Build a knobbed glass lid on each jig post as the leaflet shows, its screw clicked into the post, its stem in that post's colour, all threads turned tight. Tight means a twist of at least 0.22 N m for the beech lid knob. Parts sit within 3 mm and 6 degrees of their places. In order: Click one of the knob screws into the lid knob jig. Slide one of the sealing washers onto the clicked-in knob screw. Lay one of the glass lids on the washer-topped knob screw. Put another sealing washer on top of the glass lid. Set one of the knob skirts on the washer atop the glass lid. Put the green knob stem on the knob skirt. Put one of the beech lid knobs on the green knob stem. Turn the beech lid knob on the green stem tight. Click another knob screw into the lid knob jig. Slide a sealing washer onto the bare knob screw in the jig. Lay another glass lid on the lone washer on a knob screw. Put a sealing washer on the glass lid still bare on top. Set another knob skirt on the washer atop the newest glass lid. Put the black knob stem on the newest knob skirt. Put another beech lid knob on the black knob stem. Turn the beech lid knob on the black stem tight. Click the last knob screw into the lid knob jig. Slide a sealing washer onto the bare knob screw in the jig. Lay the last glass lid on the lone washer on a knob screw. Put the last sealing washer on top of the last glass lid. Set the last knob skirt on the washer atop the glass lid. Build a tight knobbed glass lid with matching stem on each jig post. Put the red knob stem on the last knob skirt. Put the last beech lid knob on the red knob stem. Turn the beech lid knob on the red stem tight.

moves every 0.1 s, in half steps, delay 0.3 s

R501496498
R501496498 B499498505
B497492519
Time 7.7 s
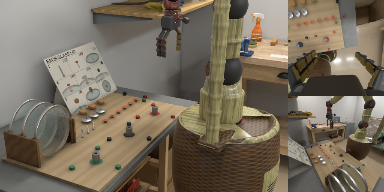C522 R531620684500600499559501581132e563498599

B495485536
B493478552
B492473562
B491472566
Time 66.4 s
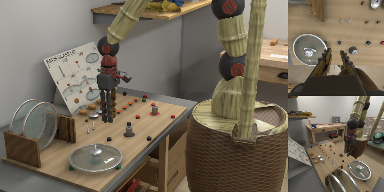C522 R469659601500600499542501591033e536508592

R531502605502496501500
R534506604503496499500
R534506604503496499500
R532508604503496499500
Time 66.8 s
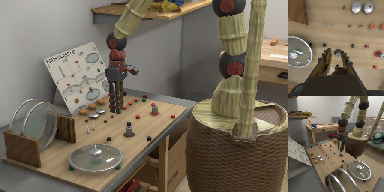C522 R476659622500600498540501592033e538508602

R531508605
R531510605502496501500
R532512604
R533514602503496499500
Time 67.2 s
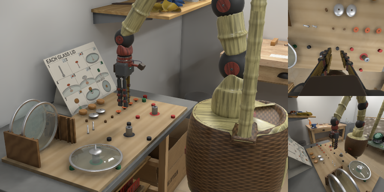C522 R482661644501600498538501593033e539509613

R532514604
R532514604503496499500
R533516602
R531518601504496500500
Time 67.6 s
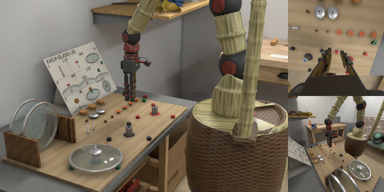C522 R489664665501600498535502594033e540513624

R531522601
R531522599502496501500
R530524592
R527526583503498499500
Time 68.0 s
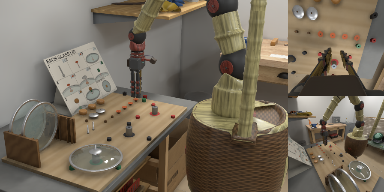C522 R494668684501600498533501594033e540517634

R521528565504498500500
R515526551
R510522529
R506518513
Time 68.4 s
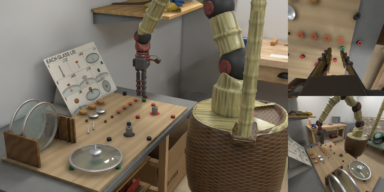C522 R500674703501600498531502595033e541525646

hold
hold
R501498496500498500500
hold
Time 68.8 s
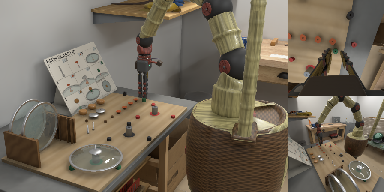C522 R502679709500600499531501595033e541530652

R501498498500500500500
R501498498
R501508496
R501522496
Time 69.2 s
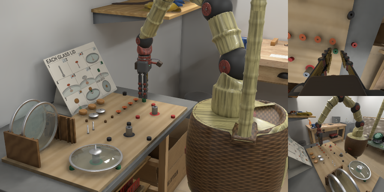C522 R502679709501600499530501595033e541530652

R501524496
R501518498
R501508498
hold
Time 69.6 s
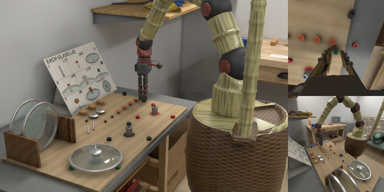C522 R502683708501600499530501595033e540532653

hold
R501496498500498500480
hold
hold
hold
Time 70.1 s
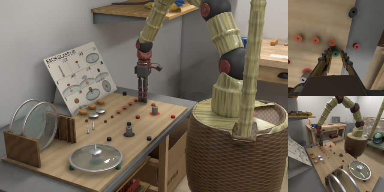C522 R502685708501600499530501595033e539534654

hold
hold
hold
hold
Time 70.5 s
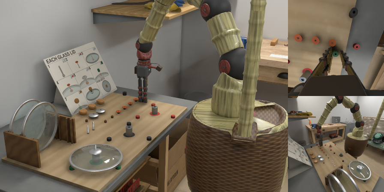C522 R501685708501600499529501596025e539534654

R501496496500500500492
hold
hold
hold
hold
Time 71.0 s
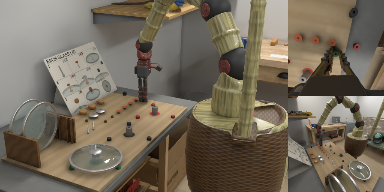C522 R501685708501600499529501596019e539534654

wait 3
R501496496
hold
R500496496
hold
R501496496
R503492497
R502480494
R498466489
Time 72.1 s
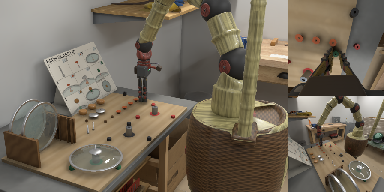C522 R501685708501600499529501596019e539534654

R491456467500502500500
R486452441
R479454420500504500500
R473460407
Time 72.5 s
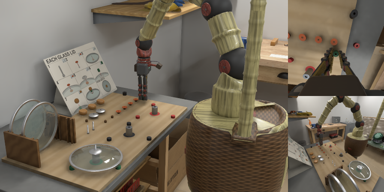C522 R501681706501600499530501596019e540531652

R470466402500504500500
R471468400
R472472398498504499500
R472474398
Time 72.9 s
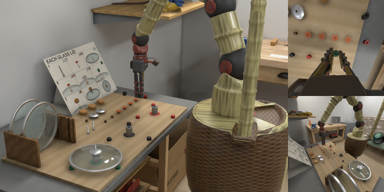C522 R496672690501600500532500595019e540522641

R472476398497504501500
R470476397
R471478395497504501500
R471480395
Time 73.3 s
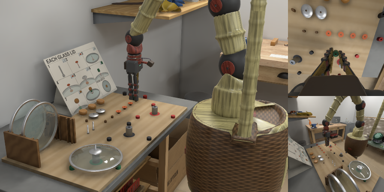C522 R489666666501600500535499594019e539514624

R470482397498504499500
R470482397
R470484397497504501500
R472486398
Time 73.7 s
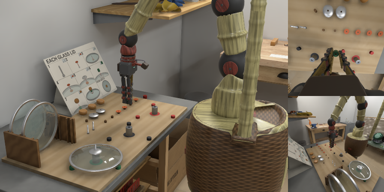C522 R483663647501600500537499593019e539511615

R472486398497504501500
R470486397
R470488397497504501500
R470490397
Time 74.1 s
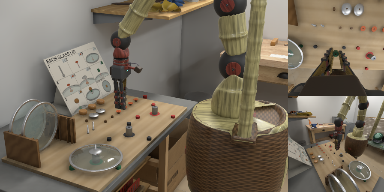C522 R477660626501600501539499592019e538509604

R470490397496504500500
R472492398
R472494398497504501500
R470496397
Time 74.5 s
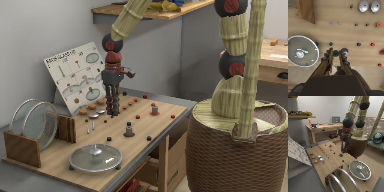C522 R471658604501600501542499591019e537508594

R470498397497502501500
R471502400498504499500
R473508407
R474512416497502501500
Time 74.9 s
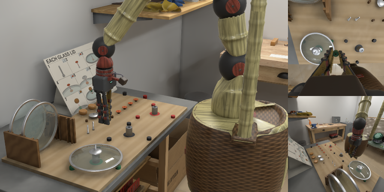C522 R464657582501600501544499590019e534509585

R479520435497502501500
R487524455497502501500
R496526477
R498520493
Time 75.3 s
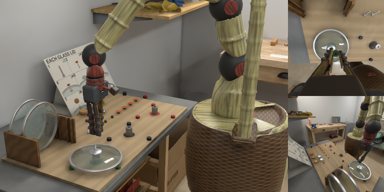C522 R458660562501600501546499589019e528513574

R502512501
hold
hold
R502496501
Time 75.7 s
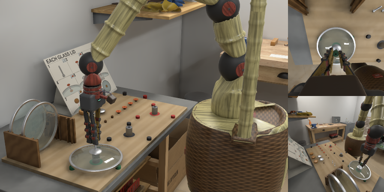C522 R457665559501600500546499589019e525516573

hold
hold
R503496503
R502496505
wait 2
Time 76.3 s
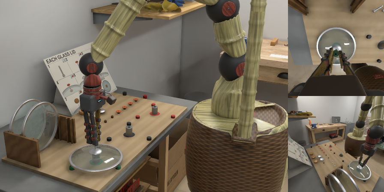C522 R457665559501600500546500589019e524516573

hold
R504502501
R504506501
R504510501
R504508501
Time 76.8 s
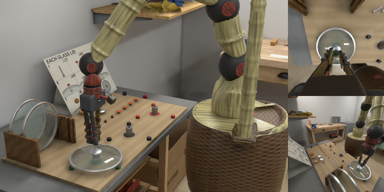C522 R457665559501600500546500589019e524516573

hold
hold
hold
hold
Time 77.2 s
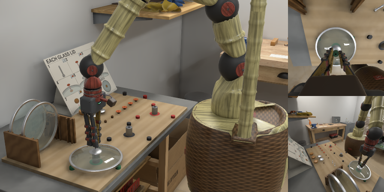C522 R457668559501600500546500589019e523517573

R502508501
R502518501
R502520501
R501512503499500502513
hold
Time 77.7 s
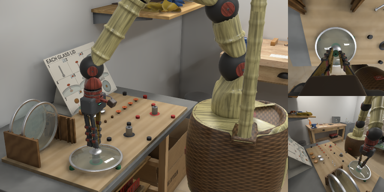C522 R457669559501600500546500589019e522517573

R504498501
hold
hold
hold
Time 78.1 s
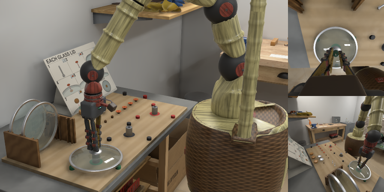C522 R457672560501600500546500589019e520519572

hold
hold
hold
hold
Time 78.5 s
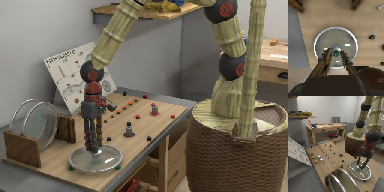C522 R457672559501600500546500589033e520519572

R503480503
R500466511500500500522
R494458532
R489462558
R480470582
R475478595
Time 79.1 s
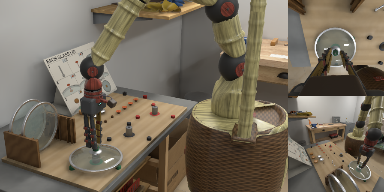C522 R457668561501600500546500589033e522518573

R475486602
R476490604
R476494604
R477498602
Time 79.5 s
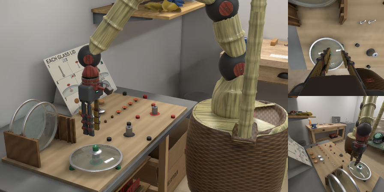C522 R452663581501600499546501589048e523516584

R474500604
R476504604
R476506604
R475506602
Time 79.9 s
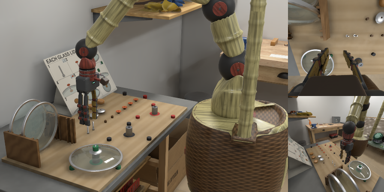C522 R447662599501600499546501589054e521517591

R475506602
R477510602
R477512602
R477514602
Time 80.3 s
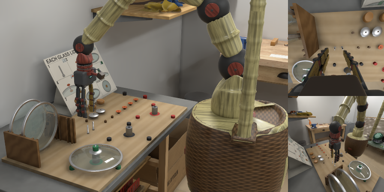C522 R441664621501600499546501589054e516522602

R475516602
R476518600
R479520592
R482522583502500501500
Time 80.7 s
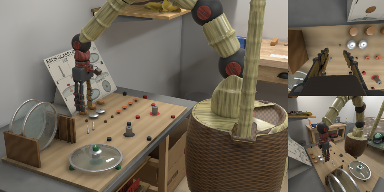C522 R435668642501600499546501589054e511529613

R486524567
R488526549
R494522528
R498518512
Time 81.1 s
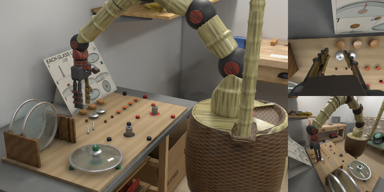C522 R430673663501600498546501589054e506541626

hold
hold
R501496498
hold
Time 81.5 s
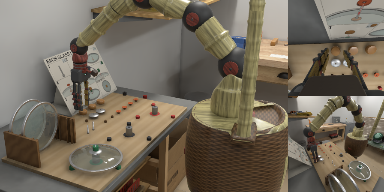C522 R429678667501600499546500589054e504545628

hold
hold
R503496497
hold
hold
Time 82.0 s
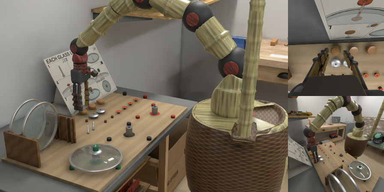C522 R429678667501600499546500589054e504545628

hold
R501514498
R500530500
R503536499
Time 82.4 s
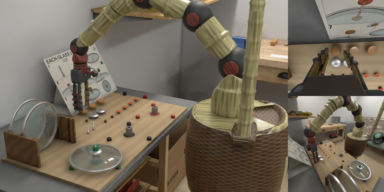C522 R429678667501600499546500589054e504545628

R500524500
R503510499
hold
hold
